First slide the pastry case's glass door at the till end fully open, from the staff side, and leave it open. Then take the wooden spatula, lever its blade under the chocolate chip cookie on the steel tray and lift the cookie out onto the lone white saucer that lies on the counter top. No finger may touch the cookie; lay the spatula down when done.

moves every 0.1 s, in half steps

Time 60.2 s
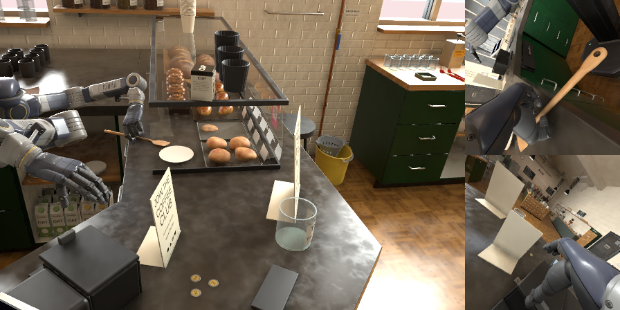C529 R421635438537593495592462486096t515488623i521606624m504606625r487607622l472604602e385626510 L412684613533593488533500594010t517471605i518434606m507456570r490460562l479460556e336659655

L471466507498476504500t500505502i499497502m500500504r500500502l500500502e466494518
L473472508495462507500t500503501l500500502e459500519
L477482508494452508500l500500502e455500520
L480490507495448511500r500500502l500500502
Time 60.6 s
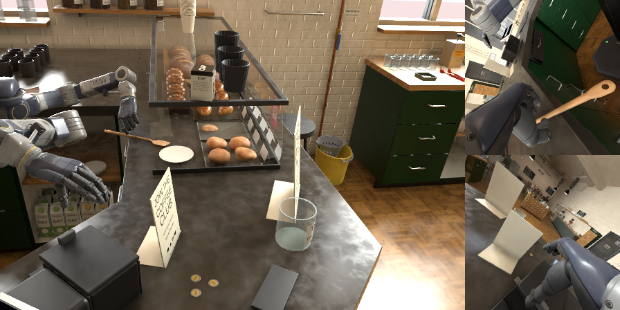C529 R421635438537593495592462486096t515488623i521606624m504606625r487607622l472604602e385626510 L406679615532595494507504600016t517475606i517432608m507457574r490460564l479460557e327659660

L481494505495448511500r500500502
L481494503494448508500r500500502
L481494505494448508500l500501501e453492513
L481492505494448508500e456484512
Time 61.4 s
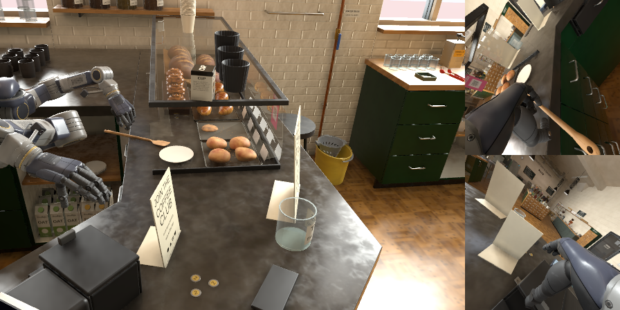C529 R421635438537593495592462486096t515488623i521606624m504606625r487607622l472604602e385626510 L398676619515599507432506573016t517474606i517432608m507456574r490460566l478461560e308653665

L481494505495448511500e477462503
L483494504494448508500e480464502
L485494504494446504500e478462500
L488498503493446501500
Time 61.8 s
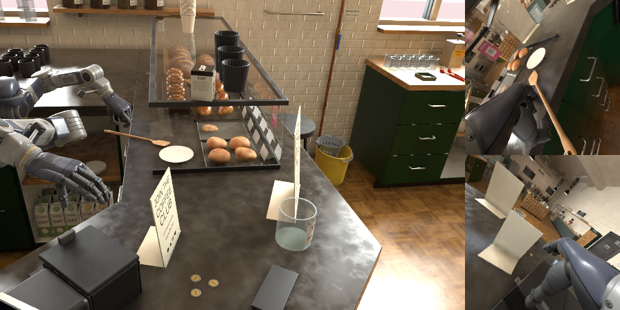C529 R421635438537593495592462486096t515488623i521606624m504606625r487607622l472604602e385626510 L394675620506600507408503539016t517474606i517432608m507456574r490460566l478461560e302645665

L490500502493448495500
L491500501494448489500
L491502501495448487500
L494502499495448487500e505476498
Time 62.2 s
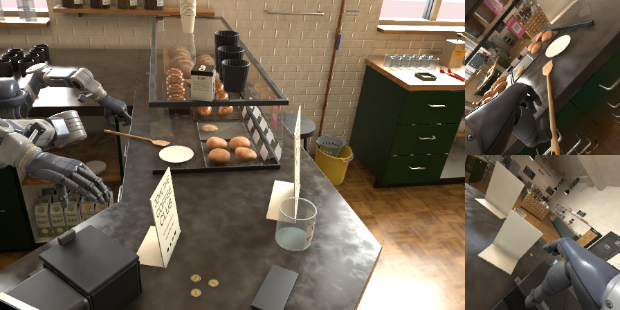C529 R421635438537593495592462486096t515488623i521606624m504606625r487607622l472604602e385626509 L393676621511599505401511500016t517474606i517432608m507456574r490460566l478461560e298640665

L494504499495448487500
L494504498493448486500e528478497
L496504498493448486500
L496502498495448487500
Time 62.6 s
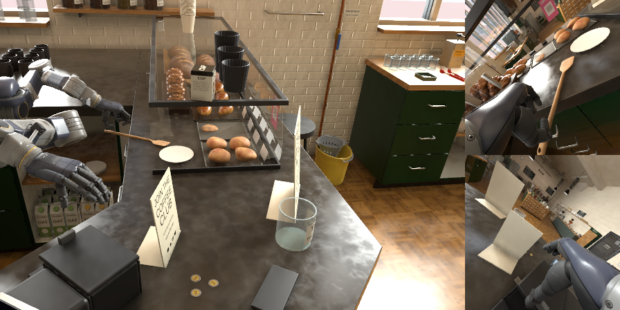C529 R421635438537593495592462486096t515488623i521606624m504606625r487607622l472604602e385626510 L392677621519598507410520460016t517474606i517432608m507456574r490460566l478461560e304635664

L494504499496448485500
L494502499496448485500e572502489
L494502498495448487500e582516487
L496504498495448487500
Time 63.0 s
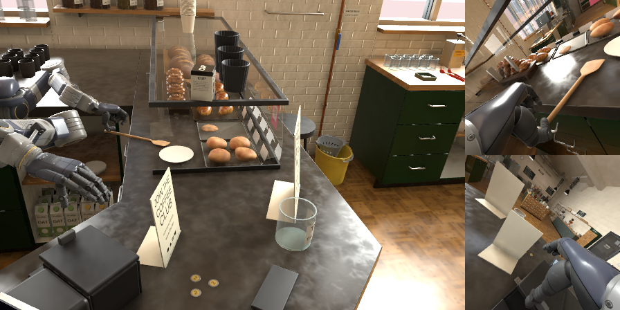C529 R421635438537593495592462486096t515488623i521606624m504606625r487607622l472604602e385626510 L391677621526596512435526428016t517474606i517432608m507456574r490460566l478461560e319636662

L496506498495450487500e576498474
L494504498497454488500
L494502498497466492500e549500477
L496500498498478495500
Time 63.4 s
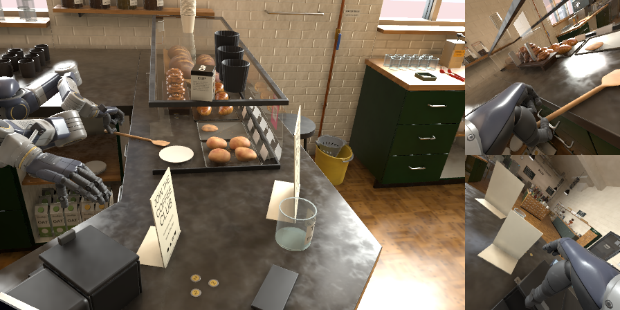C529 R421635438537593495592462486096t515488623i521606624m504606625r487607622l472604602e385626510 L391678621530594518465528411016t517474606i517432608m507456574r490460566l478461560e333636657

hold
hold
hold
L499512502e498492499
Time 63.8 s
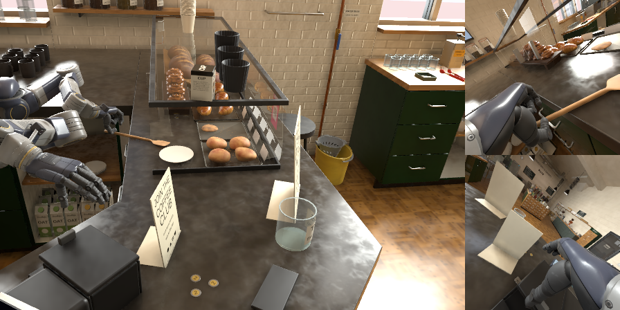C529 R421635438537593495592462486096t515488623i521606624m504606625r487607622l472604602e385626510 L391678621530593519469529409016t517474606i517432608m507456574r490460566l478461560e334636656

L502524505e498494499
L500526504e497494503
L499526502e500494500
L499522502e500492500
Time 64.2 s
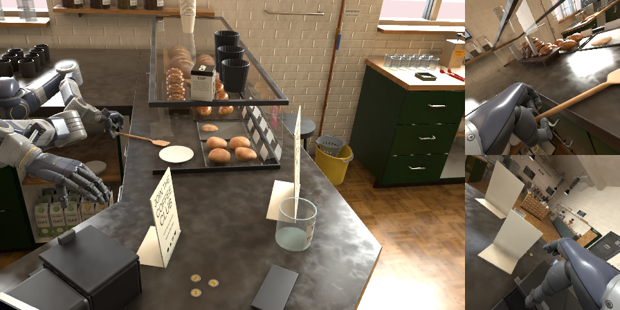C529 R421635438537593495592462486096t515488623i521606624m504606625r487607622l472604602e385626510 L392684622530593519469528409016t517474606i517432608m507456574r490460566l478461560e334635656

L498516499e503492499
L498508499e503496497
Le500496500
hold
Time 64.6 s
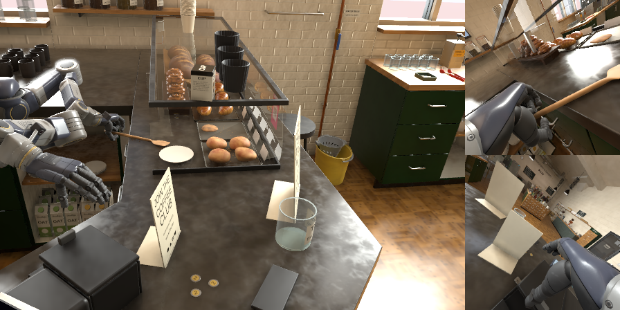C529 R421635438537593495592462486096t515488623i521606624m504606625r487607622l472604602e385626510 L392687622530593519469529409016t517474606i517432608m507456574r490460566l478461560e334633656

hold
Lt501496500i501504500e501510503
L498496499t501495500i501505500
Li501505500e501512503
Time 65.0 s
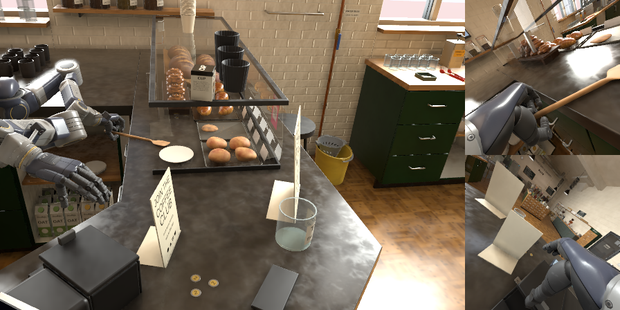C529 R421635438537593495592462486096t515488623i521606624m504606625r487607622l472604602e385626510 L392686622530593519469528409012t517472606i518434608m507456574r490460566l478461560e334634656

Li500505500
Li500505500
Lt500499500i501505500
Lt500498500i501505500
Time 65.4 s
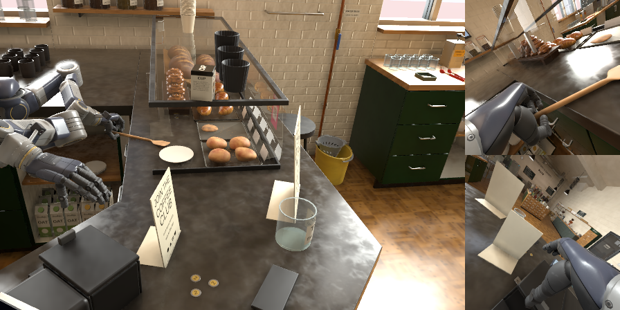C529 R421635438537593495592462486096t515488623i521606624m504606625r487607622l472604602e385626510 L392686622530593519469528409006t518469606i518440608m507456574r490460566l478461560e334635656

L498498499t500496500i501505500
L499486497500500496500t500496500i500505500
L501472498499502491500t500500499i500501499
L503466499500504489500t500498498i500502497m500500499r500500499l501500499e489502506
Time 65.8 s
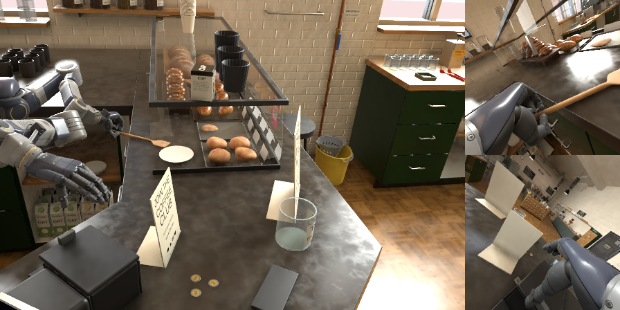C529 R421635438537593495592462486096t515488623i521606624m504606625r487607622l472604602e385626510 L392683622533592519469529409002t518467607i519444609m507456574r490460566l478461560e333635657

L506464501501504487500t501496497i501504496m500500497r500500497l501500497
L521468511504502486500t501494497i501505497
L538474523506502485500i501507497m500500497r500500497e491506505
L548480531510500487500m500500497r500500497l501499497e496506505
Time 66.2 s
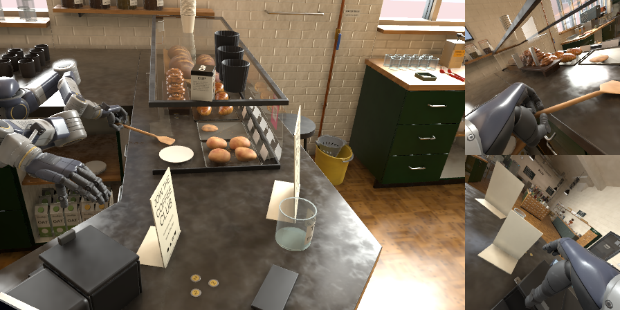C529 R421635438537593495592462486096t515488623i521606624m504606625r487607622l472604602e385626510 L398676625543588520471535411001t518466606i519443608m507456571r490460563l479461557e331635658

L553484534512498488500m500500497e505498498
L555486534512494488500m500500497r500500497e517494490
L553488534510486491500t499495497m500500497r500500497l500500498e530498485
L547488529507476494500e544500478
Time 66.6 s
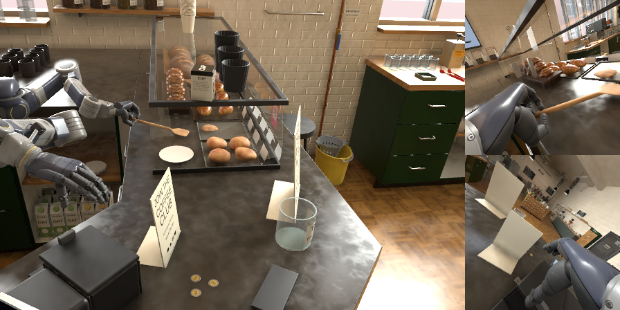C529 R421635438537593495592462486096t515488623i521606624m504606625r487607622l472604602e385626510 L410673633548583530479544413001t519466606i518444608m507456567r490460560l479460554e334635656

L535490524503470497500m500500497r500499497l500500498e553500468
L529494519502468501500e552490464
L522494514501468503500e550480458
L517494512501474503500m500499498r499499499l500499499e539482464
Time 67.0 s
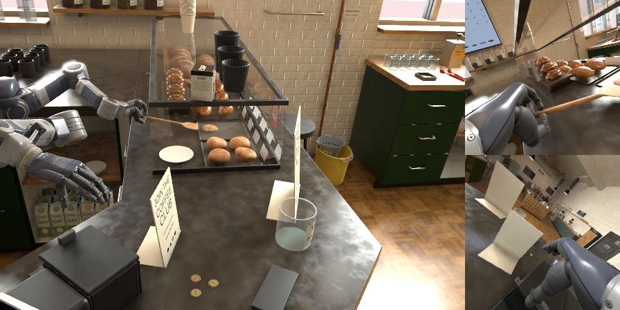C529 R421635438537593495592462486096t515488623i521606624m504606625r487607622l472604602e385626510 L417672638538582542500546411001t518466606i518444608m507456564r491459557l479460552e345632648

L511494509500482500500e526486474
L503496503500490500500
Lr500498499l500499499
L497500501
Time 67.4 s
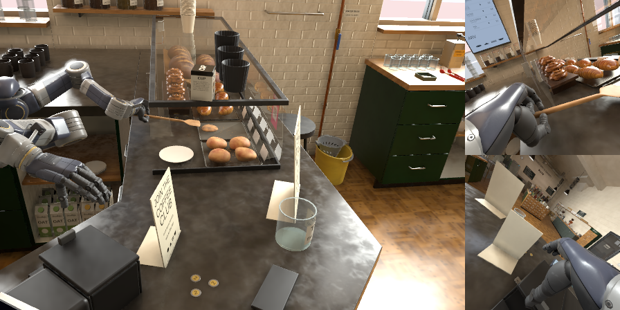C529 R421635438537593495592462486096t515488623i521606624m504606625r487607622l472604602e386626510 L419671640534582545507546411002t518466606i518444608m507455563r490458556l478459551e348630645

hold
hold
hold
L500502500497498501500t500491495i502511493m500500501r500500501l500500501e505496493
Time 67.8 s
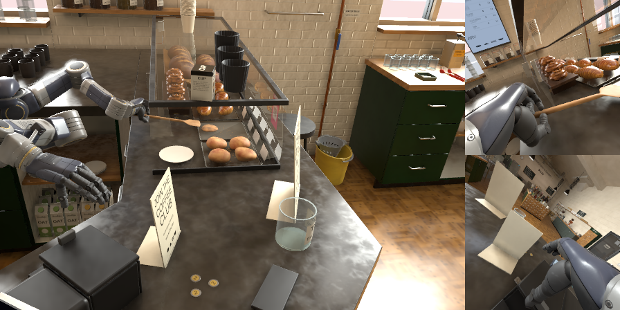C529 R421635438537593495592462486096t515488623i521606624m504606625r487607622l472604602e386626510 L419672640534583545507545411002t518466606i518444608m507455563r490457556l478458551e348630645

L503504499495498502500t501485491i504516489e502490494
L504504500494500504500t501484491i504517489e503488493
L503502499494500504500t501483491i504518488m500500499r500500499e503488493
L500500500t501485492i504516490l500500499
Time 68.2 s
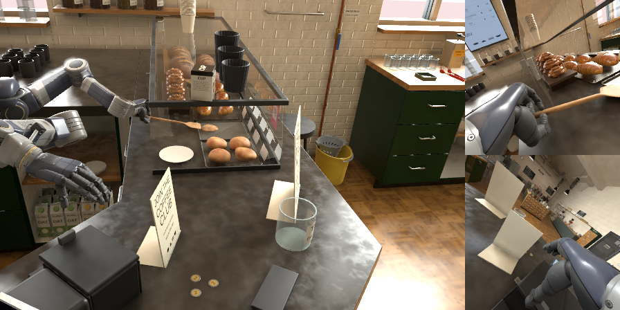C529 R421635438537593495592462486096t515488623i521606624m504606625r487607622l472604602e385626510 L420673640531585542507542409002t518466607i518444609m507455563r490457556l478458552e349628644

Lt500489494i503512492
Lt500492496i502509494
hold
L501498498
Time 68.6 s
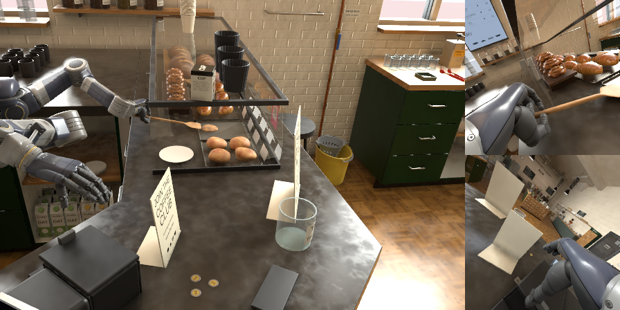C529 R421635438537593495592462486096t515488623i521606624m504606625r487607622l472604602e385626510 L420673640531585542507542409002t518466607i518444609m507455563r490457556l478458551e349627644

L510498496500498500500
L522498494501496503500
L529500497
L536504498
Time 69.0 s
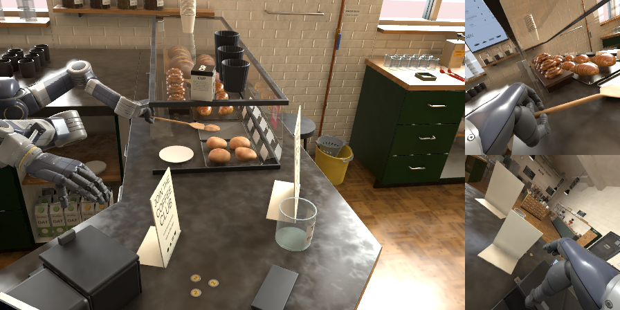C529 R421635438537593495592462486096t515488623i521606624m504606625r487607622l472604602e385626510 L426673639529586543508542410002t518466607i519444609m507455563r490457556l478458551e352629641

L535504500
L533500503
L534498506e517502481
L534498506500502500500
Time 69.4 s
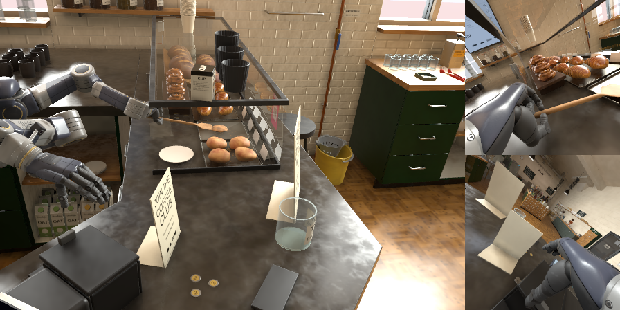C529 R421635438537593495592462486096t515488623i521606624m504606625r487607622l472604602e385626510 L434674640529586543508542410002t518466607i519444609m507455563r490457556l478458551e357630637

L533498510500506500500
L532500512500508500500
L531498513499508497500
L532498516499508497500
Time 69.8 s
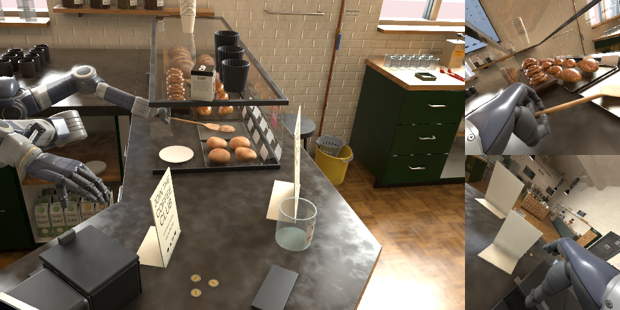C529 R421635438537593495592462486096t515488623i521606624m504606625r487607622l472604602e386626510 L442674643531586540503542409002t518466607i519444609m507455563r490457556l478458551e358632635

L530498517500510500500
L530498517500512500500i502510493e502498496
L529498519501512498500t499491495
L528496516501514498500i502511493
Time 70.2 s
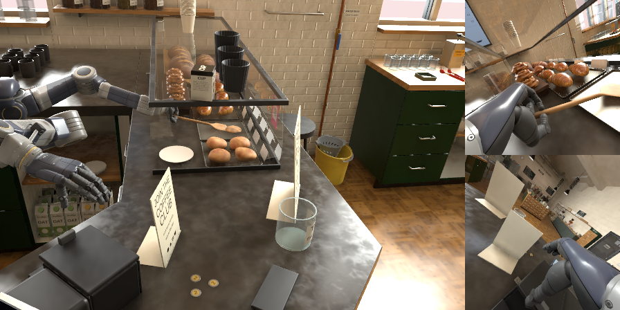C529 R421635438537593495592462486096t515488623i521606624m504606625r487607622l472604602e385626510 L449674647535586538495542409002t518466607i518444609m507455563r490457556l478458551e359632635

L523498512501516498500t500489494
L519498506500516500500
L516498498500516500500t499492496i501509494
L514498493501518498500i501509494
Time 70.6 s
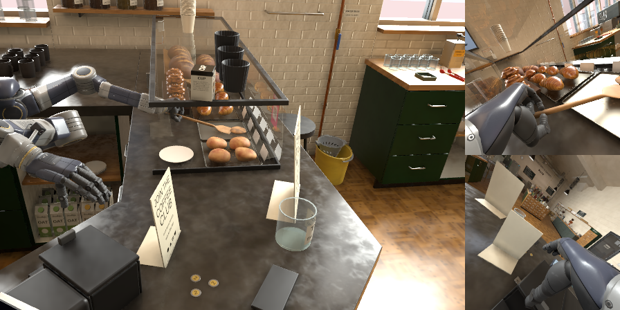C529 R421635438537593495592462486096t515488623i521606624m504606625r487607622l472604602e385626510 L454674648539586533484542411002t517466607i518444609m507455563r490457556l478458551e358633636

L513500490501516498500t500492496
L512500492500514500500
L507498494
L501498498
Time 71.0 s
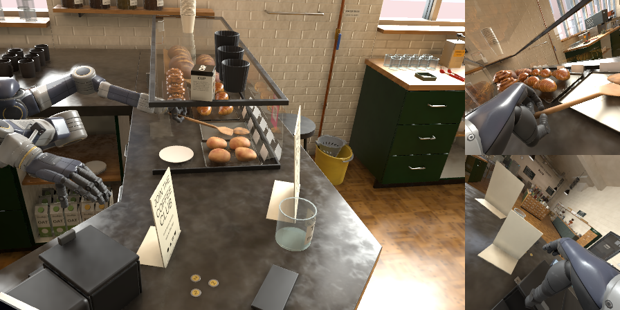C529 R421635438537593495592462486096t515488623i521606624m504606625r487607622l472604602e385626510 L457674646542586530476542412002t517466607i518444609m507455563r490457556l478458551e357633638

hold
hold
L494498515498496499500
L491500531498492499500
L499500543500492500500e503500497
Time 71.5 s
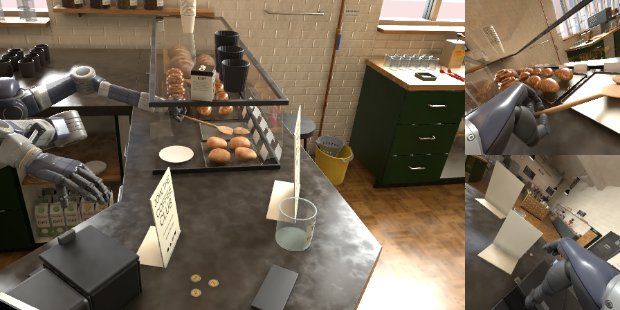C529 R421635438537593495592462486096t515488623i521606624m504606625r487607622l472604602e385626510 L456674650541586531479541411002t517466607i518444609m507455563r490457556l478458551e356633638

L509498545500492500500
L513496536500494500500t500491496i502510494
L515498522500496500500
L509496510
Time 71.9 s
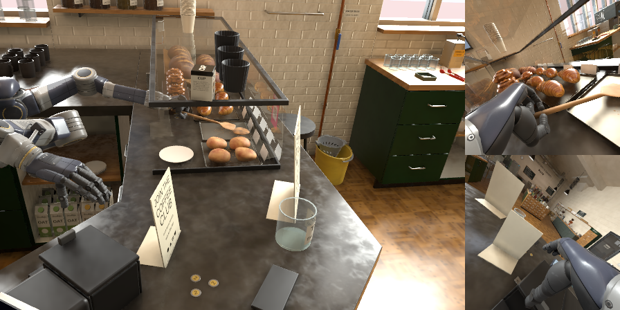C529 R421635438537593495592462486096t515488623i521606624m504606625r487607622l472604602e385626510 L459674658539586532483541410002t517466607i518444609m507455563r490457556l478458551e358634636

Lt500491495
L499498497500506500500
L503498493500512500500
L504498486501512498500
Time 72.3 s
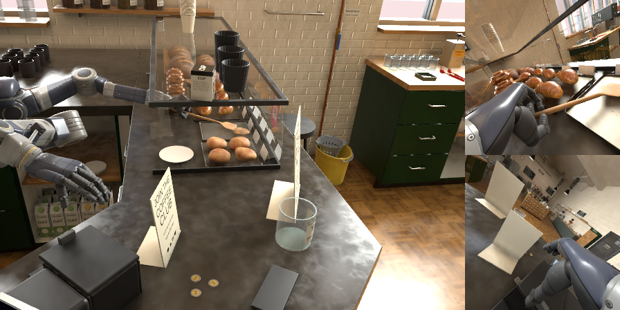C529 R421635438537593495592462486096t515488623i521606624m504606625r487607622l472604602e385626510 L460674657540586531480541411002t517466607i518444609m507455563r490457556l478458551e357635637

L504498480500512500500
L501498477
L499498471
L499498471
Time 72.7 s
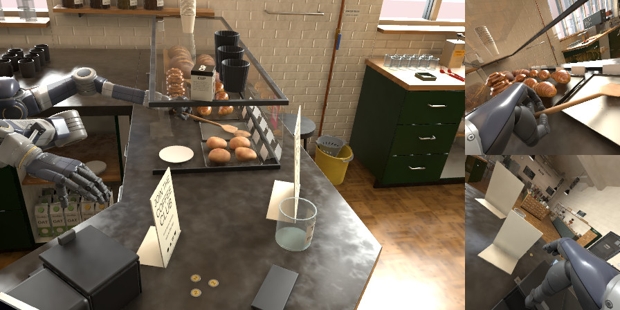C529 R421635438537593495592462486096t515488623i521606624m504606625r487607622l472604602e385626510 L461674652542586528475541412002t517466607i519444609m507455563r490457556l478458551e357634637

L498498473
L499500471
L501500472e512496483
L501498477t500490495i502511493
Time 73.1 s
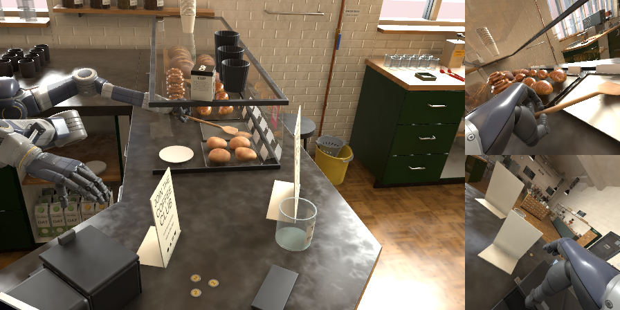C529 R421635438537593495592462486096t515488623i521606624m504606625r487607622l472604602e385626510 L462674647542586529475541412002t517466607i519444609m507455563r490457556l478458551e359634635

L499498482t501488494i503512492
L498498488t501487493i502514491
Lt502485491i501514490
Lt503484490
